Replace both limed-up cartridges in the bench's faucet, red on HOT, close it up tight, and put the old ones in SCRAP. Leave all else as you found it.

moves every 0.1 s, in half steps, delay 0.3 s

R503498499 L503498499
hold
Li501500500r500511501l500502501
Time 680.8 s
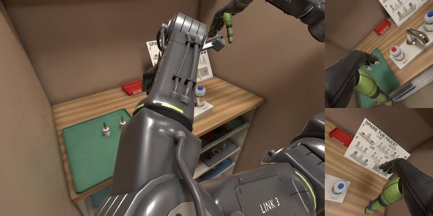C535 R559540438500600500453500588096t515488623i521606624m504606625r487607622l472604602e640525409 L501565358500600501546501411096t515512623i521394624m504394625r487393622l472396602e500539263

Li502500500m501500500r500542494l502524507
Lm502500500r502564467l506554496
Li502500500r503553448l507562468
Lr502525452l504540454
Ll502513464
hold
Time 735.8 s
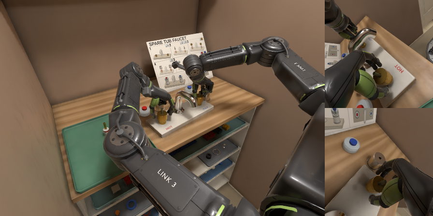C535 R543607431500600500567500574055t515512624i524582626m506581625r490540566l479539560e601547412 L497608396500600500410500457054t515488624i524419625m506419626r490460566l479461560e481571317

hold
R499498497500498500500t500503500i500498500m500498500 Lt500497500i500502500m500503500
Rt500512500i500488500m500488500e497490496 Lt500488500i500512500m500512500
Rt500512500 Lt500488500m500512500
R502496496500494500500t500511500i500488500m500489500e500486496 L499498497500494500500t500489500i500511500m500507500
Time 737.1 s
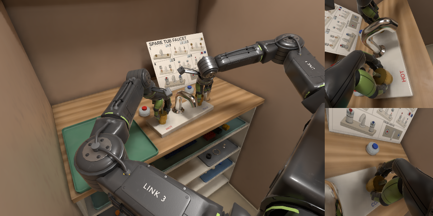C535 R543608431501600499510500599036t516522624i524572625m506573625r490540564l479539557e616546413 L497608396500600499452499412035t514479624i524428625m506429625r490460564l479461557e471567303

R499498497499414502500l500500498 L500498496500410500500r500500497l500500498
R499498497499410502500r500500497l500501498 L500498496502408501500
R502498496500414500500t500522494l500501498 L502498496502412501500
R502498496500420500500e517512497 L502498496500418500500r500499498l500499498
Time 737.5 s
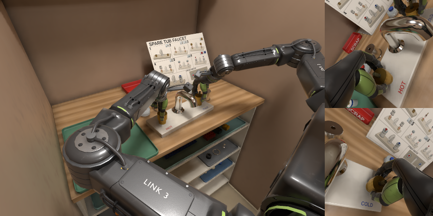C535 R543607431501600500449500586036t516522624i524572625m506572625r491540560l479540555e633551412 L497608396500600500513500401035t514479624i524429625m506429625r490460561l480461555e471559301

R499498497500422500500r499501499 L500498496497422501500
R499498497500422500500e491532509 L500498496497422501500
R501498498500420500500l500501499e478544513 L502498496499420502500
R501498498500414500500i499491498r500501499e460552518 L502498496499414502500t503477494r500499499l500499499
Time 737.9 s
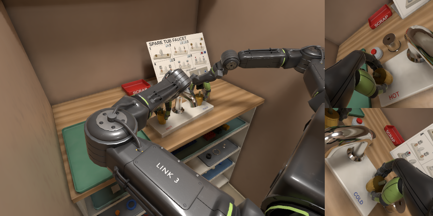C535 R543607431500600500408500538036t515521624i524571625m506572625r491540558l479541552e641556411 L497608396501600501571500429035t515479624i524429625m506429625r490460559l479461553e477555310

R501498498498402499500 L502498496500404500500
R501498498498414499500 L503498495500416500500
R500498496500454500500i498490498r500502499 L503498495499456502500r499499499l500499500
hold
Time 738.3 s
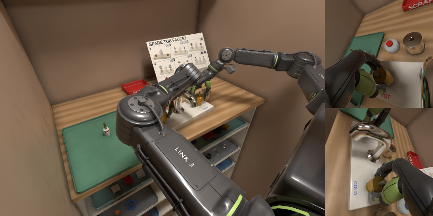C535 R543607431500600501403500478036t515521624i524571625m506572625r490541557l478542551e636564414 L497608396500600500599500483035t515479624i524429625m507429625r490459557l479460551e489555322

hold
hold
hold
R499498497500502500500t500518496i499492498m500491497 L500498496500502500500t502482496i499510498m499509497r500499500
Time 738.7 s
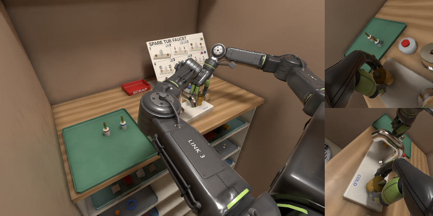C535 R543607431499600500419499442036t515521624i524571625m506572625r490543556l478542551e628566416 L497608396500600500597500522035t516479624i524428625m507429625r490458556l478458551e498557328

R499498497500510500500t500507499i500497500m500497499 L499498497500510500500t501493499i500504499m500504499
R499498497501544498500t500499500i500501500m500501500 L498498499500544500500t500501500i500499500m500499500r500501500
R499498497501580498500t501497500i500503500m500503500 L498498499501580498500t499503500i500497500m501497500r500501500e442480455
R499498497502592501500t501496500i499505500m500505500 L498498499501592498500t500505500i500495500m500495500
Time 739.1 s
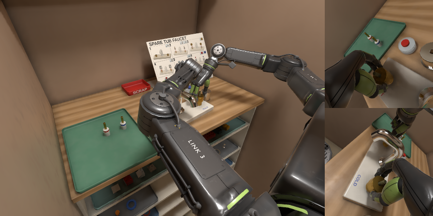C535 R543607431500600500418499443036t515521624i524571625m506572625r490543556l478542551e628566416 L497608396500600500598500520035t516479624i524428625m506429625r490458556l478458551e498557328

R499498497502588501500t501492500i500509500m500509500r500499502l500499501 L499498497500588500500t499508500i500491500m500490500r500501502l500500502
R499496497502584501500m500507500r500498506l501498505e525480490 L499498497500584500500i500494500r500501506l500501504
R499496497500582500500t500496500i500505500m500504500r500498504l500499504 L498498499501582498500t499504500m500495500r500501505l501503505e450504448
R500496496500582500500i500501500r500498507l500499503 L498498499501580498500l501502505
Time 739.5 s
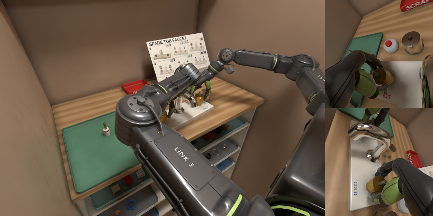C535 R543607431500600500400500497044t515517624i524575625m506576625r490543556l478542551e638566414 L497608396500600500593500464043t516483624i524424625m506425625r490458556l478458551e487555320

R499496497502586501500l501498503e481496506 L501496498501584498500t500499500r500500502l500500503
R500498500502590501500r500499505l501498503 L501500498501588498500r500500502l500500503e465520455
R500498500500590500500 L498498499501588498500r500500502
R499496497500586500500 L498498499501586498500r500500502l501501502e482526478
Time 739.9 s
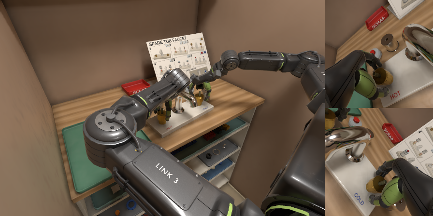C535 R543607431500600500417501556055t515512624i524581625m506582625r490540562l478540555e641561412 L497608396500600499554500416055t515488624i524419625m506418625r490460562l479461557e476556308

R499496497501582498500l500501501 L501498498499582497500r500500502
R501498498501584498500 L501496498501582498500r500500502
R501498498501586498500e418486503 L501496498502584496500
R499498497499586497500l500500501e416480498 L498496499501586498500e524550541
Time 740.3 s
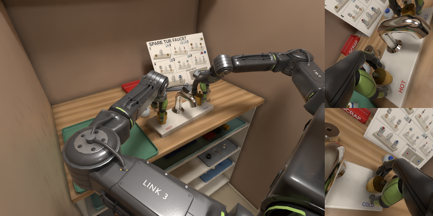C535 R543607431499600500469500595055t515512624i524581625m506582625r490540566l479538558e631560415 L497608396499600500491500400054t515487624i524419625m506418625r490460564l479461559e470560301

R499498497499588497500e416460489 L499496497501590498500
R502500496499588497500e419446479 L501500498500590500500
R502496496501570498500e437456479 L503498499502572501500
R502494496500534500500 L504498497502536501500
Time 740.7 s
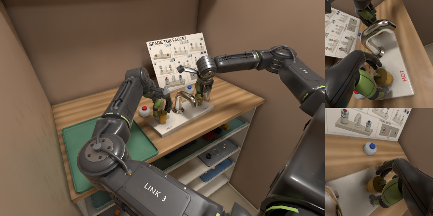C535 R543607431499600500532500595055t515512624i524581625m506582625r490540566l479539559e614556415 L497608396500600500434500425054t515487624i524419625m506418625r490460566l479461560e472570306

R502496496500508500500 L500496496
hold
hold
Rt500512500i500488500m500488500e495494497 L499498497500498500500t500488500i500512500m500512500
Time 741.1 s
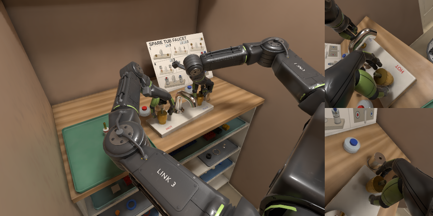C535 R543607431500600500567500574055t515512624i524581625m506582625r490540566l479539559e602548412 L497608397500600500409500458054t515487624i524419625m506418625r490460566l479461560e481571317

R498498499500498500500
R499496497t500512500i500488500m500488500e496488495 Lt500489500i500512500m500512500
R500496496500494500500t500501499i500500499m500499499e498486495 L501498498500494500500t500499499i499499499m500499499
R500498496500462500500t501510498i499497499m500496498r500501498l500501499e525486499 L499498497500460500500t500490498i499503499m500501498r500500498l500499498
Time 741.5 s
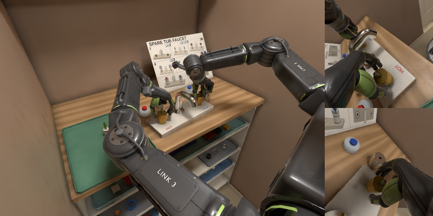C535 R543607431500600500567500575044t515517624i524576626m506576626r490540566l479539559e602548412 L497608397500600500410500457043t515483624i524425626m506424626r490460566l479461560e481570317

R499498497500426500500t501518495i498492497m500492496r500500497l501500497 L500500496499424502500t501481495i498506498m500505497r500500497l501500497
R500496496500412500500t501522495i499490498m500490497 L501498494500412500500t502478495i499509498m500508497
R502496496499412502500t500522495i499488498m500488497r500500497l501501497 L503498495502412501500t504478495i499513498m500510498r500500497l501500497
R501496498499414502500r500500497l501500497 L504498497500412500500t506479495m499511497r500500497
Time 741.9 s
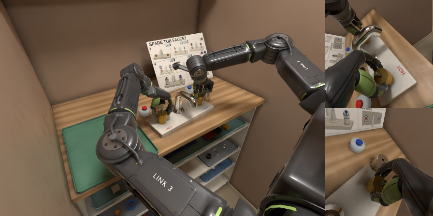C535 R543607431500600500550500587037t516521624i524572625m506573625r490540565l479539559e604545411 L497608397500600499420499439037t514480624i524427625m506428625r490460565l479461559e478571313

R501496498500416500500 L504498497500414500500l500500498
R502496496500416500500r500500497l500500498 L502500496500414500500i498512497r500500497l500500498
R502498496499414502500 L502500496499414502500
R502498496499412502500m500489496r500501497l500501498 L504500497499410502500t506478495m500509498r500499497l500499498
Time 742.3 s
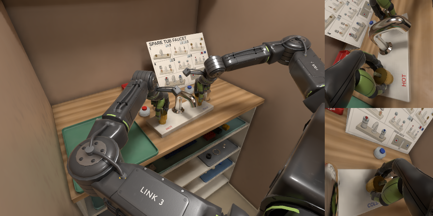C535 R543607431500600500486500599036t516521624i524571625m506572625r490540561l479540555e621547413 L497608396500600500475500403035t512478624i525428625m506429625r490460561l479461555e470568302

R502498496498412499500e551522492 L504500497501408503500
R501498498498414499500 L504500497501414503500
R501498498497420501500r499501498l500501499 L504500497499420502500t507477494r500499498l500499498
R501498498499422502500 L503500499500420500500
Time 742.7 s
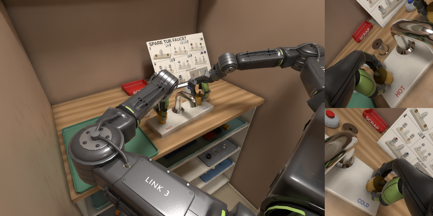C535 R543607431500600500428500569036t516522624i524571625m506572625r491540558l479540553e637554412 L497608396501600500539500408034t513479624i524428625m505430625r490460558l479460553e471560303

R501498498500422500500 L503500499500420500500
R501498498500422500500e473536513 L503500499497422501500r499498499l500499499
R501498498498414499500t500522494r500502499l500501499e455552518 L503500499497414501500e569502562
R501498498498400499500 L503500499499402502500
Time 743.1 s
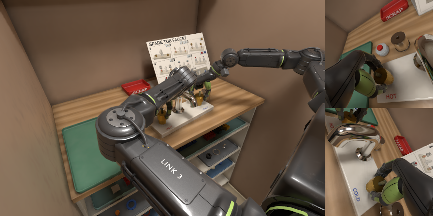C535 R543607431500600500401500515036t516521624i524571625m506572625r490541556l479541552e641558412 L497608396501600501585500448034t513479624i524428625m505430625r490459556l478459551e480558313

R501498498499416502500 L503500499499418502500
R499498497500458500500 L501500498498458499500
L501500498
L501500498500498500500
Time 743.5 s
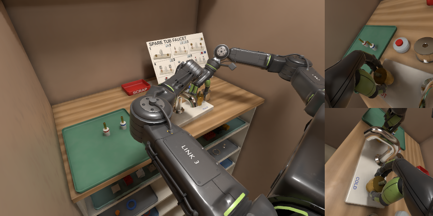C535 R543607431500600499413500450036t516521624i524571625m506572625r490543556l478542551e632566415 L497608395500600500599500511034t514479624i524428625m505430625r490457555l478458550e493558325

hold
hold
hold
L499498497
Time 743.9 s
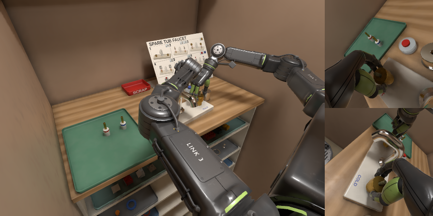C535 R543607431500600500419500442036t515521624i524571625m506572625r490543556l478542551e628567416 L497608395500600500598500522034t514479624i524428625m505430625r490457555l478458550e498560329

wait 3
Rt500519496i499491498m500491498 L501500498500502500500t506481496i498511498m500507497
R499498497500510500500t500508498i500496499m500496499 L500500500500510500500t502492499i499504499m500503499
R499498497502546501500t500499500i500501500m500501500 L498500499500544500500t500501500i500499500m500499500
R501498498503580499500t500497500i500503500m500503500 L498500499500580500500t499503500i501497500m500497500
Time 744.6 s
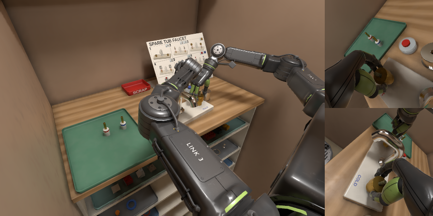C535 R543607431500600500419500442036t515521624i524571625m506572625r490543556l478542551e628567416 L497608395500600500598500522034t515479624i524428625m505430625r490457555l478458550e497560328

R501498498502590501500t501496500i499505500m500505500 L498500499500592500500t500504500i501495500m500495500e433490446
R499498497501588503500t501491500i499510500m500509500r500498504l500498503 L498498499500588500500t500508500i500491500m501489500r500502504l501501503
R499496497500586500500t500493500i499509500m500506500 L499496497500586500500t500508500i500494500l500501503
R499496497500584500500t500496500i500505500r500498507l501498506e509480496 L501498498501584498500t500504500m501494500r500502507l501502506e449506445
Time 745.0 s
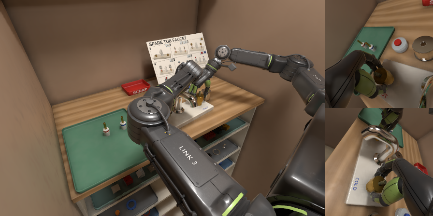C535 R543607431501600500404501471039t515519624i524573625m506574625r490543556l478542551e635566414 L497608396500600500599500490039t515481624i524426625m505428625r490457555l478458550e490559323

R497496496500584500500l500500504 L498498499501584498500r500500504l500501503
R499496497502588501500l500500502e474496507 L499496497500588500500r500500503
R499498497502594501500r500500502l500500502 L499498497500592500500i499500500r500500502l501501503e465516453
R500498500500594500500r500500502 L500498500499592497500r500500502
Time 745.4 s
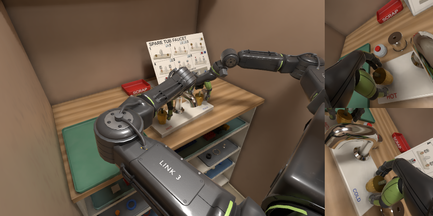C535 R543607431500600500407500536055t515512624i523582625m506581625r490541560l478540554e641563412 L497608396500600500572500431055t514489624i524419625m506418625r490459560l478459554e478559311

R500496500501590498500r500500502 L498498499499590497500r500500502e487522482
R498498499501586498500r500500502l500500501e421482509 L498496499501588498500r500500502l500500502
R499498497501586498500l500500501 L501496498502586496500
R501496498501586498500e419482501 L503496499502586496500r500501501
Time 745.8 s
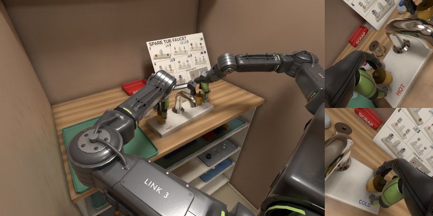C535 R543607431499600500450500587055t515512624i524582625m506581625r490541564l478540557e633561414 L497608396500600499512499401054t514488624i524419625m506418625r490459564l479461558e470562302

R502500496499586497500e418474494 L501500498501586498500
R500498496499588497500e416452484 L501496498503590499500
R500498496499588497500l501499501e420446477 L501496498502588501500
R501494498501560498500 L501498498502560501500
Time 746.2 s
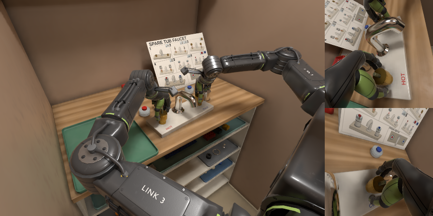C535 R543607431499600500512500599055t515512624i524582625m506581625r490541566l478540559e617557416 L497608396500600500450500414054t514488624i523419625m506418625r490459566l478461560e471569304

R501494498500524500500e481488493 L501496498500524500500
R502498496500504500500
hold
Rt500504500i500496500m500496500 Lt501496500i500503500m500503500
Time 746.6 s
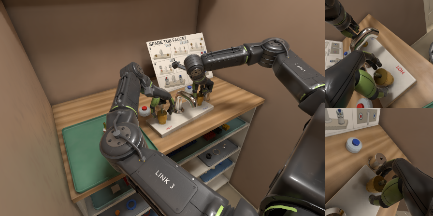C535 R543607431500600500565500576055t515512624i524582625m506581625r490541566l479539560e602549412 L497608397500600500410500456054t514488624i523419625m506418625r490460566l478461560e481570316

Rt500512500i500488500m500488500 Lt501488500i500512500m500512500
R499498497500498500500t500512500i500488500m500488500e497492496 L499500497500498500500
Rt500511500i500490500m500493500e494486495 Lt500489500i500510500m500511500
Rt500503499i500500499m500499499 L502498496502498501500t500497500i500499500m500498500l500500499
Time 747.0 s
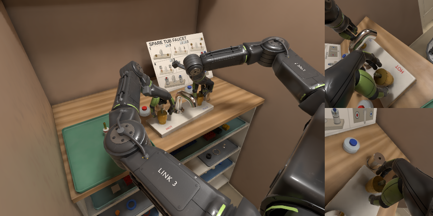C535 R543607431500600500567500574054t515512624i524581625m506581625r490541566l479539560e601548412 L497608397500600500409500458053t515487624i523419625m506419625r490460566l478461560e482570317

R499498497500470500500t500512497i499496498m500495497r500500497l500500498e520490501 L500498496502468501500t501488497i499503498m500501498r500499498l501500498
R499498497499430502500t501520495i499492498m500490496l501500497 L500498496499430502500t502481495i499506498m500504497r500500497l501500497e449494438
R502496496500412500500t501520495i499491498r500500497 L503498495500412500500t502485496i499506498m500504498e448478431
R502496496500414500500t501518496i499490498m500489497r500500497l501501497 L505498496500414500500t503485497i499508499m500505499r500500497l501500497
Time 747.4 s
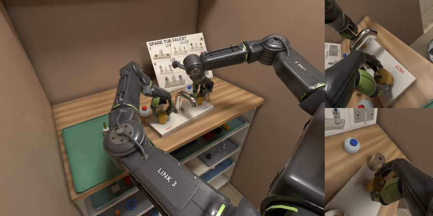C535 R543607431500600500566500575038t516520625i524572626m506573626r490541566l479539560e601546411 L497608397500600500410500457038t515481625i524428626m506429626r490460566l478461560e481570316

R502496496500418500500t500516496i499491498m500490497r500500497 L505498496500416500500t504482495i499510498m500506498r500500497
R502496496499420502500t499518495i499490498m500489497l500500498 L504498497500418500500t505482496l501499498e490452475
R502496496499420502500t500521495i499489498m500488497r500500497l500500498 L504500497500418500500t506479495i499513498m500510498r500500497l500500498
R501496498499418502500l500500498 L504500497500416500500l500500498e510470507
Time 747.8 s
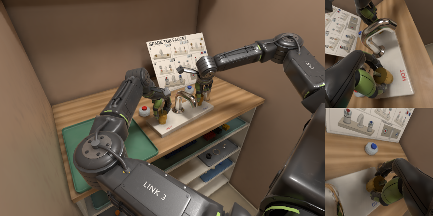C535 R543607431501600500514500599036t517522624i524572625m506573625r490540563l479539557e615545412 L496608396499600500449499414036t513478624i523427625m506428624r490460563l479461557e471566303

R501498498499414502500t500521495r500501497l500501498 L504500497502412501500e514506525
R501498498499410502500i498490498l500501498 L503500499499410502500t506478495r500499498l500499498
R501498498497412501500 L503500499499412502500
R503498499497420501500r499501498l500501499 L503500499499416502500
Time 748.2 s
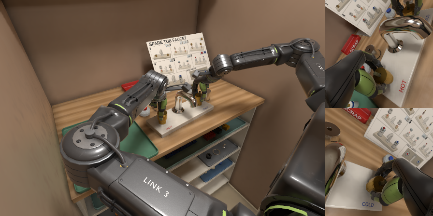C535 R543607431500600500454500589035t516522624i524571625m506572625r490540559l479540554e632550413 L497608396500600500508500400035t513478624i524427625m506429624r490460559l479461554e470557300

R501498498500422500500 L503500499499420502500t507478494r500499499l500499499
R501498498500420500500 L501500498499420502500
R501498498500420500500e481534511 L501500498499420502500
R500498500500418500500e468548515 L503500499498418499500t506477494i498512497m500507498r500499499l500499499
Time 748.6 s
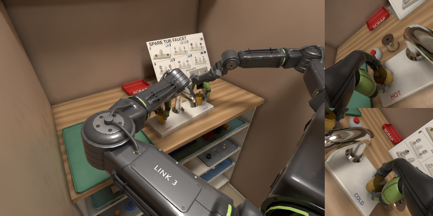C535 R543607431500600499409500542035t516522624i524571625m506572625r490541557l479541552e641556411 L497608396500600500567500426035t513479624i524428625m506429624r490459558l479460552e477556309

R500498500500408500500t499518495i499492498m500490497r500501499l500501499e443550520 L503500499498406499500
R500498500500406500500t499521495i499491498m500489497 L501500498497406501500
R501496498498440499500t499522494i499490498m500489496 L501496498497442501500
R499492497r500501500 L501492498500478500500
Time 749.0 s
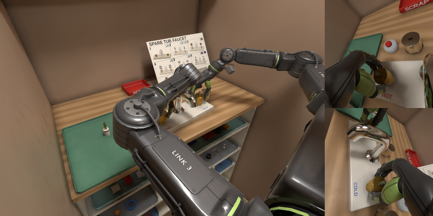C535 R543607431500600500401500483035t516522624i524571625m506572625r490542556l478541551e637563414 L497607395500600501597500477035t515479624i524428625m506430624r490458557l478459551e488556321

hold
R499494497502500501500t500515497i499494499m500492498
R501496498
hold
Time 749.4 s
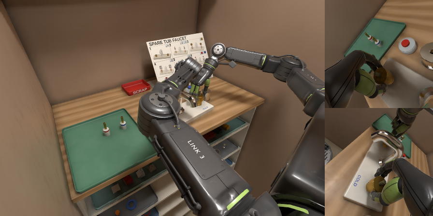C535 R543606431500600499418500442035t515521624i524571625m506572625r490543555l478542551e628567416 L497607395500600500598500522035t515479624i523428625m506430625r490458556l478458551e498558328

hold
Rt502515497
hold
R502496496
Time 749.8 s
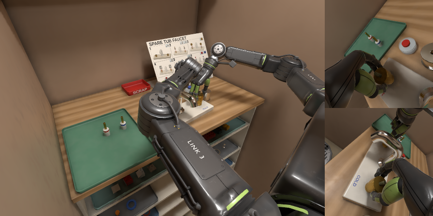C535 R543606431499600500419499442036t514521624i524571625m507573625r490543556l478542551e628567416 L497607395500600500598500522035t515479624i523428625m506430625r490458556l478458551e498558328

hold
R501496498
hold
Lt506478495r499499499
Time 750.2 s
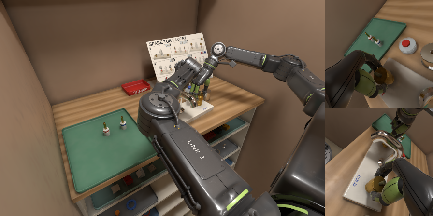C535 R543606431500600500419500442036t515521624i524571625m507573625r490543556l478542551e628567416 L497607395500600500598500522035t515479624i523428625m506430625r490458556l478458551e498558328

L499496497t503489498i499506499m500504499
L499500497500502500500t500501500i500499500m500499500r500501500
L498500499500530500500t500502500i500498500m500497500r501501501
L498500499500570500500t500504500i500496500m500495500
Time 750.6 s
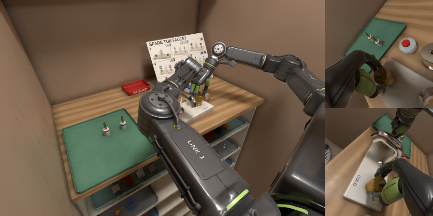C535 R543606431500600500418500442036t515521624i524571625m507573625r490543556l478542551e628567416 L497607395500600500598500522035t515479624i523428625m506430625r490458556l478458551e498558328

L498500499500596500500t500508500i500491500m500491500r500501502l501501502e433486446
Re497498501 L499498497500606500500t500508500i500493500r500501506l500501503
L499496497498608499500t500505500l501502506
L499496497498606499500t500501500l500501504
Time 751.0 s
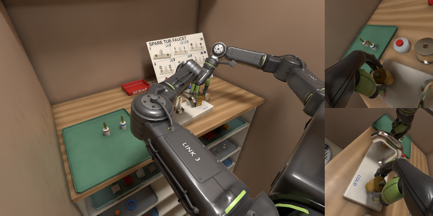C535 R543606431500600500418499442036t515521624i524571625m507573625r490543556l478542551e628567416 L497608396500600500600500496040t515481624i523425625m506427625r491458556l478458551e492557324

L499498497501578498500r499500502
L498496499503536499500r499500502l500500502
Rt502515496i498494498
Lr500500502
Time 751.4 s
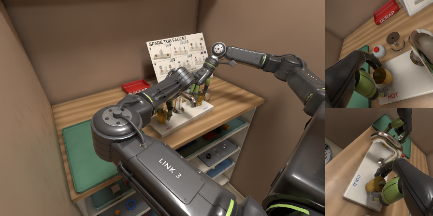C535 R543606431500600500419500442036t515521624i524571625m507573625r490543556l478542551e628567416 L497608396500600499566500425054t515488624i523418625m506419625r491459562l479460556e477556310

Lr500500502l500500502
Lt500489500i500511500m500510500l501501502
L500498496500498500500t500488500i500512500m500511500
Lt500488500i500512500m500511500
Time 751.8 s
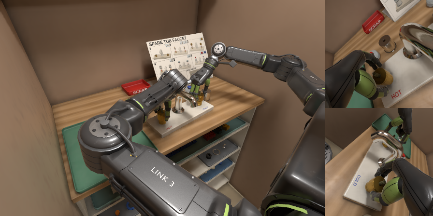C535 R543606431500600500418499442036t516521624i524572625m507573625r490543556l478542551e628567416 L497608396500600500554500416054t515488624i523418625m506419625r490459564l478460558e474558307

Lt500499500i500499500m500499500
L501498498500480500500t501492498i500503499m500501499r500500498l500500498
L502498496500440500500t502483496i499507498m500505498r500500497e535486538
L502498496500406500500t503479495i499510498m500508498l501500497
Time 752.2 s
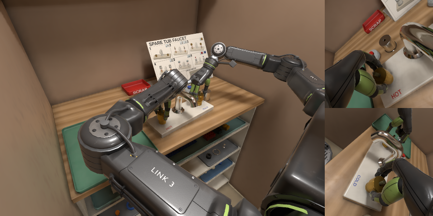C535 R543606431500600500418500442036t516521624i524572625m507573625r490543556l478542551e628567416 L497608396500600500555500416038t515480625i524427626m506428625r490459566l479461559e474558307

L501496498500394500500m500507498r500500497
L501496498499390502500t503478494i499514497m500510497r500500497l501499497e580500572
L500498496499392502500
L500496496499414502500r500500497l500500498
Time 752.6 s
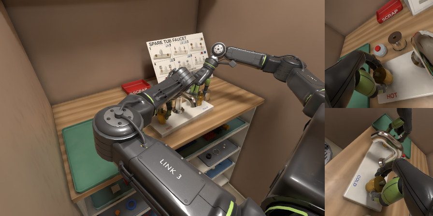C535 R543606431500600500418500442036t516521624i524572625m507573625r490543556l478542551e628568416 L497608396501600500583500444036t514478624i524427625m506428625r490459563l479461557e481556314

L500492496499456502500t504478494i498513497l500500498
L500490496
Lr500499497l500499498
hold
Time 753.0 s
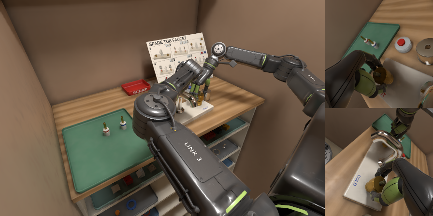C535 R543606431500600500418499442036t516521624i524572625m507573625r490543556l478542551e628567416 L497608396500600500599500516035t514478624i525428625m506429624r490460560l479460554e496558327

hold
R501482498t500515497i499493499m499491497 L501478498
R501464498 L497454496r500499499l500499499
R498438499e489472499 L490430488
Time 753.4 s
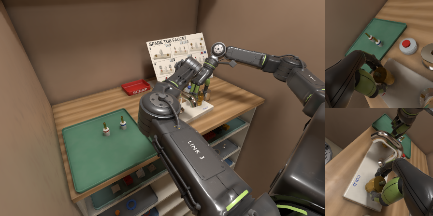C535 R543606431500600500419500442036t516521624i524572625m507573625r490543556l478542551e628567416 L497607395500600500598500522035t516478624i524427625m506429624r490459557l479460552e498558328

R490424506501502498500t500516497m500491497 L478420477501502498500
R470446527501506498500t500518496i499492499m501490497 L450450457500506500500e456464459
R450478551500508500500t500521495i499491498m500489496 L425488439500508500500e432464439
R440504564500508500500t501522495i499490498m500488496 L415510434500508500500e431462424
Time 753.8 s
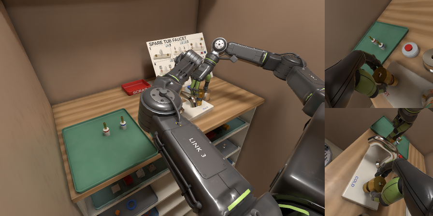C535 R543599432499600500419499442036t516521624i523572625m505572625r490543556l478542551e627564416 L496598395500600500598500522035t516478624i524427625m506430624r490458556l478459551e498553327

R442520565500508500500 L415514434500506500500e442462424
R457546550503508499500 L421520435500506500500e447480428
R473568531503506499500 L432534440500506500500e450504436
R487582516502506501500 L456564462500506500500e461530462
